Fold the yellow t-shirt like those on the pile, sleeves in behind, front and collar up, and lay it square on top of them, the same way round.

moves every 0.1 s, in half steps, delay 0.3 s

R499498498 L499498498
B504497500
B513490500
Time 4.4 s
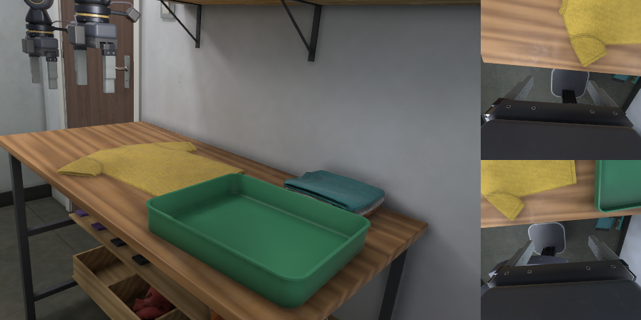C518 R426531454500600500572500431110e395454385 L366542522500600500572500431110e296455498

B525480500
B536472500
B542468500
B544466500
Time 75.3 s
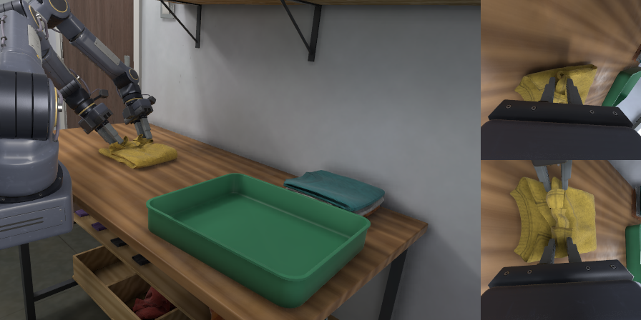C518 R410588545567574501565442451022e374502478 L428589567542581460566442451022e357489554

R492500503512500516500 L492498503514502515500
R486500508516502521500 L486500508516502521500
R480504513517502522500 L478504514518500524500
R475506516517500522500 L475506516518498524500
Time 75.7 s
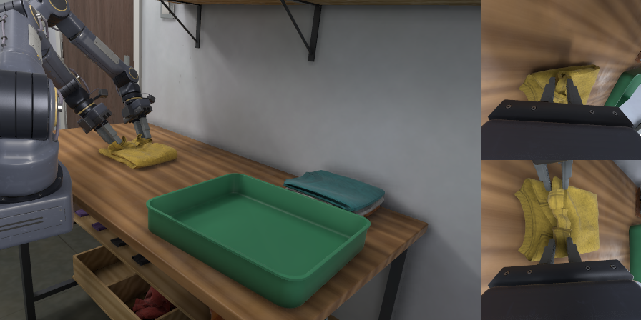C518 R409588546562578504568448448022e375500477 L426589568537585463568448448022e358487552

R473504518518498524500 L475506516517500522500
R474504515518500524500 L475506516517500522500
R473504518518500524500 L475504516518500524500
R475502516517500522500 L475502516518500524500
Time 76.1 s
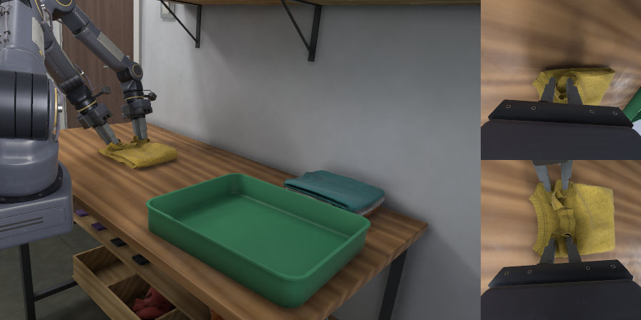C518 R404590550548586515575468443022e378495476 L421590572522594475576468443022e364483548

R475498516516500521500 L475500516517500522500
R475498516511500514500 L475498516511500514500
R475496516505500506508 L475494516505500506508
R476482515506500508500 L475480516506500508500
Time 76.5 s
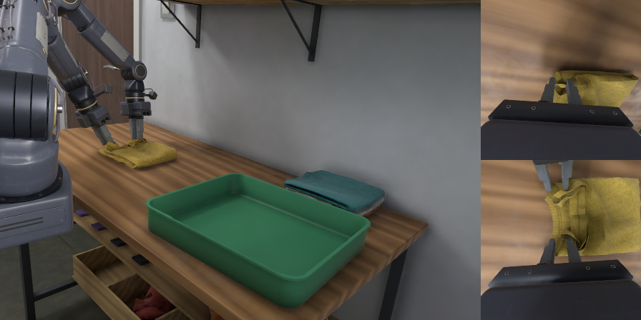C518 R398590554534591526579488440022e382491475 L416591576505599487580488441022e371480543

R480462513512500513500 L480462513510500513500
R486446508510500510500 L486446508510502510500
R486444508 L486444508
R489462506 L489462506
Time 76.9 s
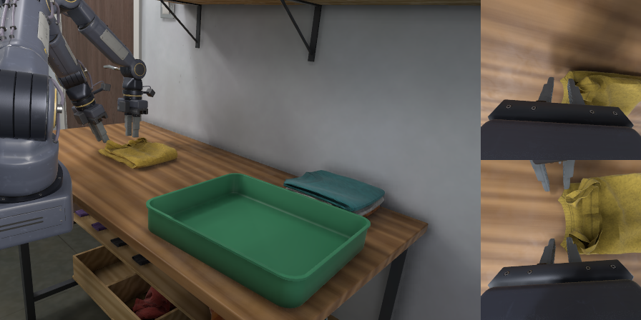C518 R393587558527591531579498439029e383489474 L411587580498600492580497440030e371478541

R496486501 L496486501
hold
hold
hold
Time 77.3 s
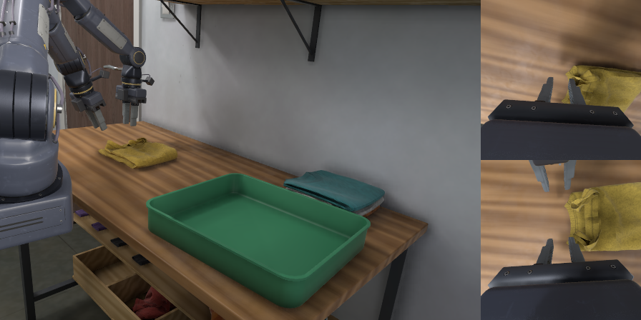C518 R391579559525591532579500439030e384486472 L409579581496600495580500440030e368474538

R508496487497496500500
R518496477497492500500 L500496497500500500497
R524494469496490498500 L502496496
R527494467496488498500 L504496495
R531492464496486498500 L502496493
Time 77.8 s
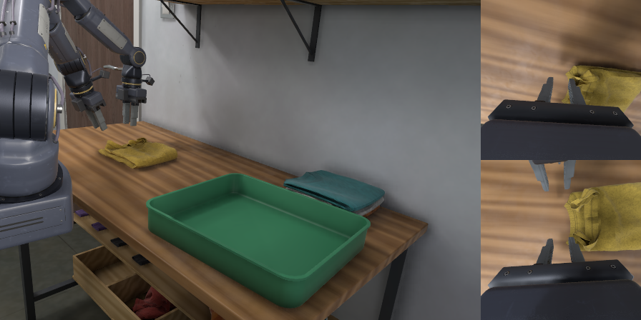C518 R393579558525592532580499441030e385483471 L409580581496600495580500440030e368474538

R534492462495486496500 L502496493
R536492458492484496500 L505496494
R540492457492484496500 L507496492500500500495
R542492456493482498500 L507496490
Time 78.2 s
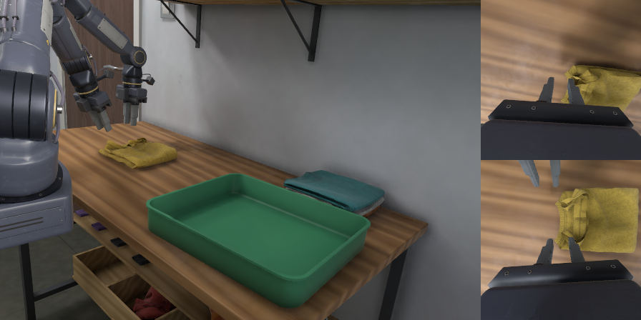C518 R399578551523592531586496449030e390477468 L409579581496600495580500440027e368474538

R539494455493482498500 L507496490
R542496456492480496500 L507496490
R542496456492480496503 L509498488500498500496
R545498456490476497500 L512498486501500502500
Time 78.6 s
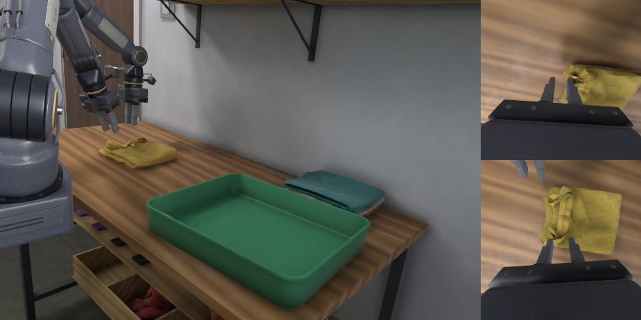C518 R407576542521593529591491461030e398471463 L411579579496600494580500440022e369474537

R547498457489472498505 L514498482504500502500
R551500461487470500500 L516500475505500504500
R556500465487468500503 L519500468506500505496
R563500470487468500500 L523500465508500504500
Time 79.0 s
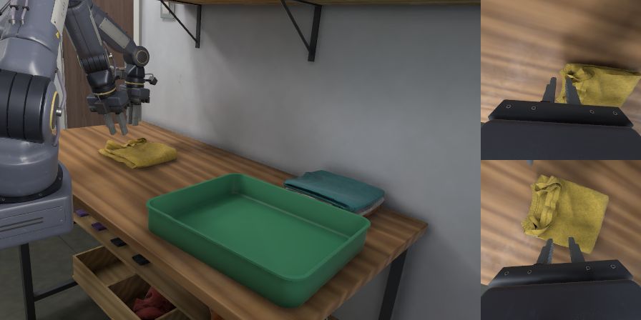C518 R417576533519595526597487477030e409467459 L413578577495600495580501440018e371473536

R565498473487468500500 L525500461507500502497
R564498479487468500500 L525502456505500504500
R562498483487468500505 L525502454505500504500
R560500487487468500500 L525502456507500502500
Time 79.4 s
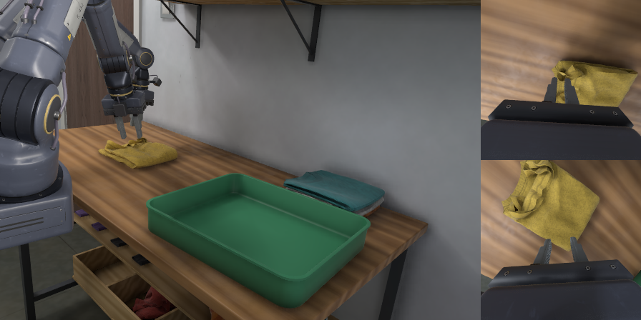C518 R429576526513597521599486502038e425466456 L418579571492600500580506440011e375471531

R560500490487468500500 L523504455506502505497
R554500495487468500500 L521504459505502504500
R546500498488470501503 L518504464505500504500
R543500500491472502500 L513504470505500504500
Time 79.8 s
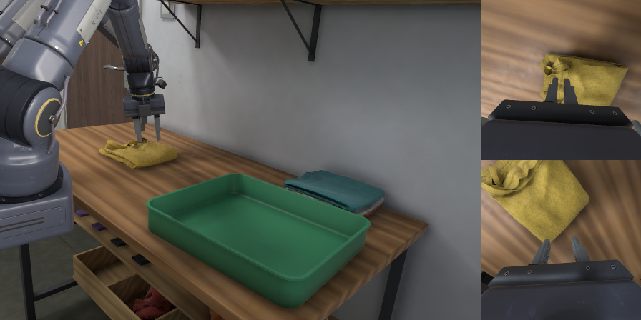C518 R443576523509599514595487527043e438469454 L423580562490599504580511440006e380470526

R540500503494472502500 L509504476505500504500
R539502505494472502500 L504506479504500502500
R535504506494474502500 L502506483503500500504
R533502507494476502500 L502508489503500500504
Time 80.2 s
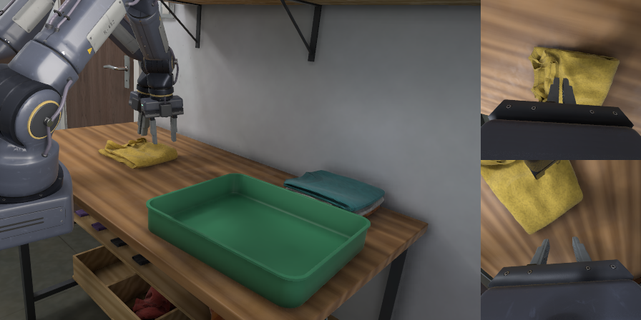C518 R453577523505600508587491548046e447473454 L427581555487599508579515440006e384470521

R532502509496476501503 L501510492500500500504
R528504511496478501500 L498512491500500500504
R526504511496480501500 L498512491500500500497
R523504510497482502500 L500510493
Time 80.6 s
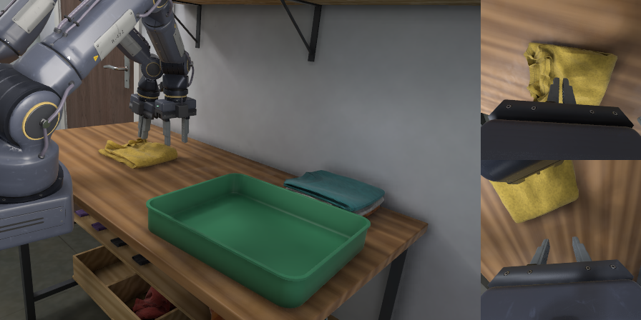C518 R461577525502600504576495565046e452478456 L428583552486598510579517441006e386470520

R520504510497484502500 L498510494
R517502510496486501500 L499508496
R512500509497488500500 L498506497
R506500505500494500500 L498504497
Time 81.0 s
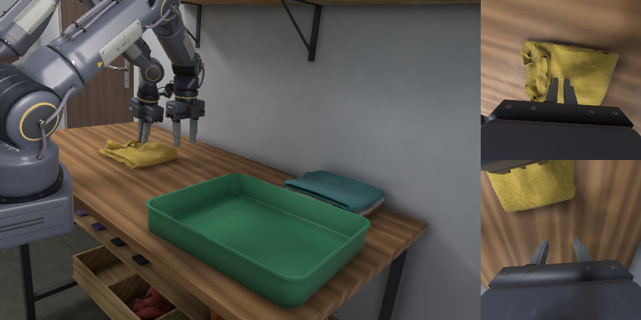C518 R467579528500600502566499575049e456484458 L428586551486598510579517441010e387471520

hold
hold
hold
hold
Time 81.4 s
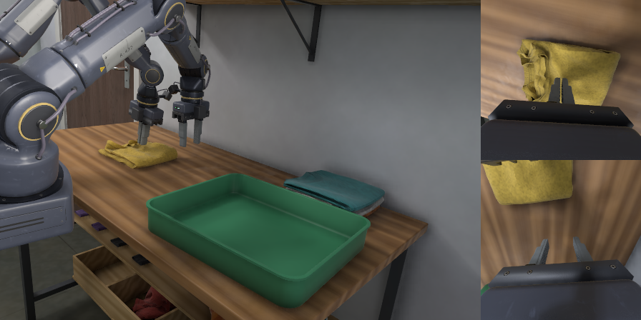C518 R469579530500600500560500580049e457486460 L428587550486598510579517441003e388472520

hold
L498506501
L498514501
L496520501
L496522501
L496520501
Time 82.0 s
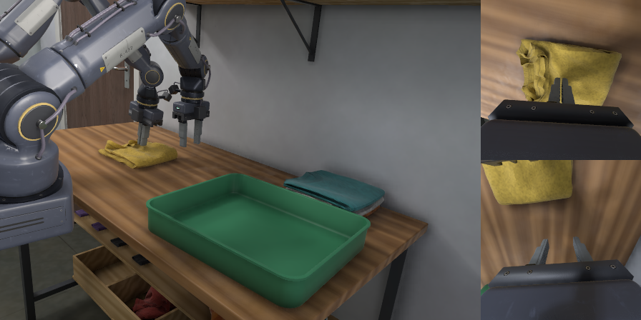C518 R469579530500600500561500580049e457486460 L427589550486599510579517441003e389473520

L498516501
hold
hold
L499498498
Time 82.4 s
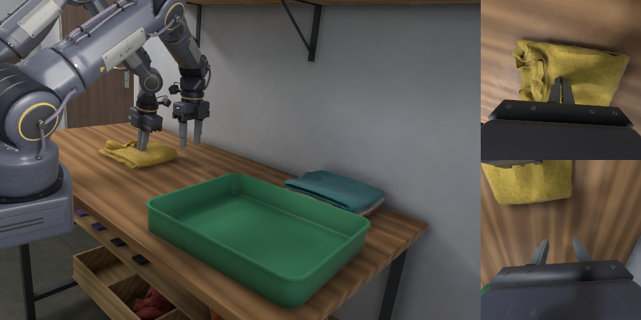C518 R469579530500600500561500580049e457486460 L427593551486598510579517441003e391475521

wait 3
L499500498
L499502498
L499502498
L499502498
L499502498
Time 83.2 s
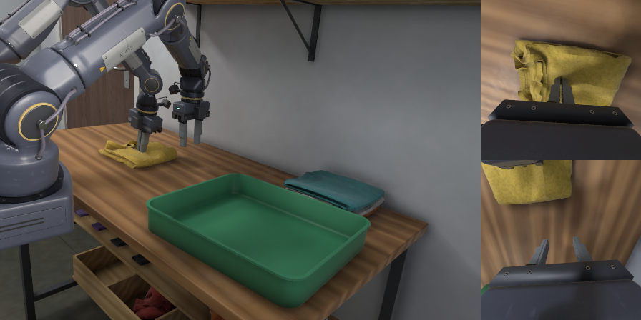C518 R469579530500600500561500580049e457486460 L427594551486599510579517441003e391475521

L497502500502500499510
L494502502498500494500
L492502503493502490518
L491502504493502490500
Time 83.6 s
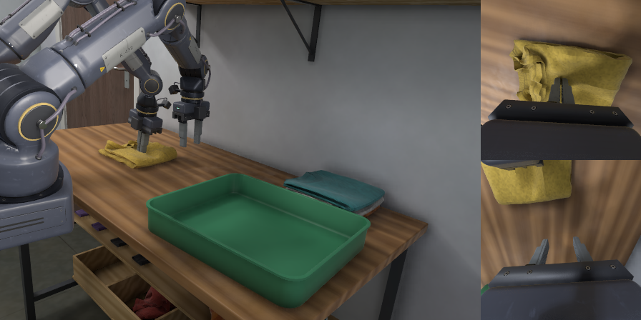C518 R469579530500600500561500580049e457486460 L427594551486599510579517441003e391475521

L491502504495500494511
L491500504496500495500
L492500503496500495509
L491502504496500495500
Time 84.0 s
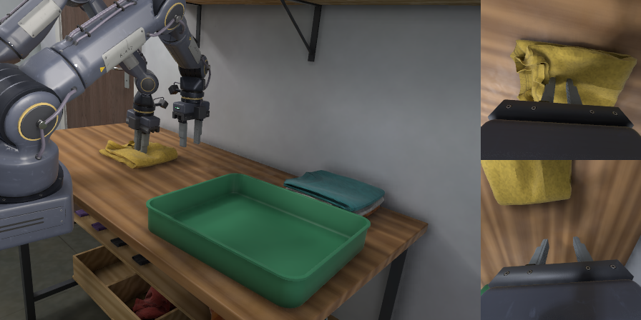C518 R469579530500600500561500580049e457486460 L425595552492599507579510440028e387475525

L491502504496500495509
L489502506496500495500
L491502504496500495509
L491502504498500497500
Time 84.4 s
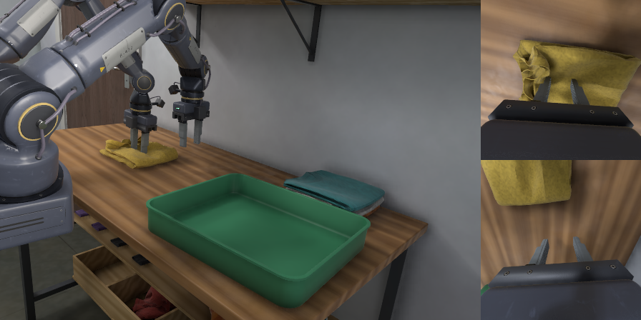C518 R469579530500600500561500580049e457486460 L424595553496600504579506439046e383474528

L491502504498500497509
L489502506
L491502504499500498509
L491500504
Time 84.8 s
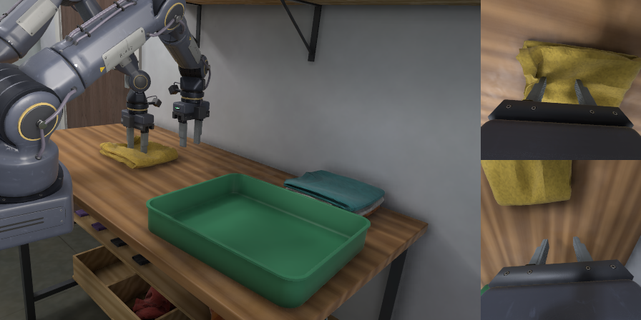C518 R469579530500600500561500580049e457486460 L422595555499600501579502439064e380474531

L491500504499500498509
L490502503
L490502503500500500509
L491502504
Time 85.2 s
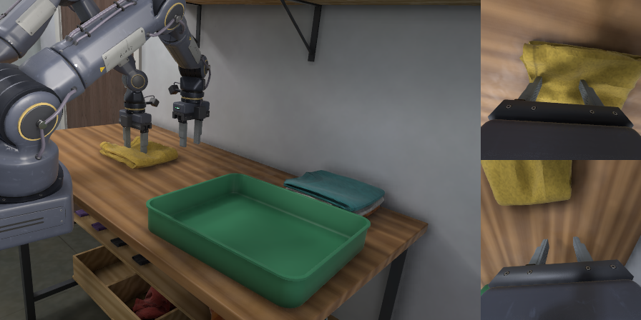C518 R469579530500600500561500580049e457486460 L420595556501600500579500439081e378474532

L491502504500500500509
L491500504
L491500504501500502509
L489502506501500502500
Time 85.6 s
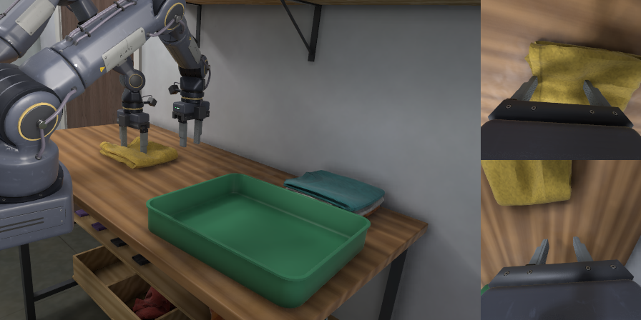C518 R469579530500600500561500580049e457486460 L419596557502600500579499439099e377474533

L491502504
hold
hold
hold
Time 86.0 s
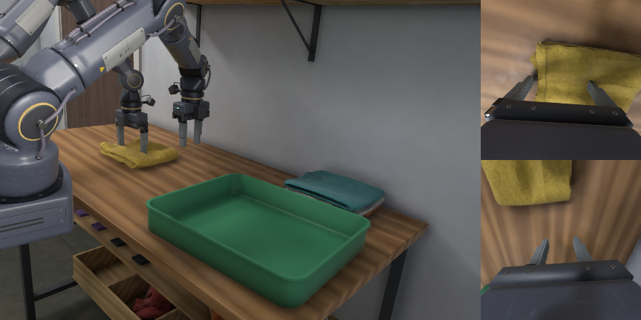C518 R469579530500600500561500580049e457486460 L417596559502600500579498439110e375474534

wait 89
L496494501
L496488501501504502500
R499498498500500503500 L497482500501506502500
L499478498501506502500
R499498498 L500476497500506500500
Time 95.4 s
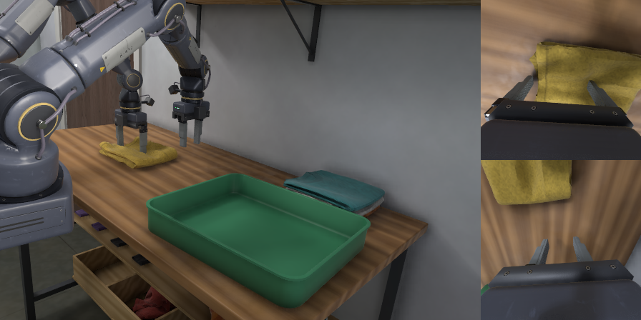C518 R469579530500600500561500580049e457486460 L416595559502600499579498439110e374473534

R497498500501500502500 L500474497500508500496
L500474500500508500500
R497500500500500503500 L500476500500510500495
R496500501500500503500 L500480500500510500500
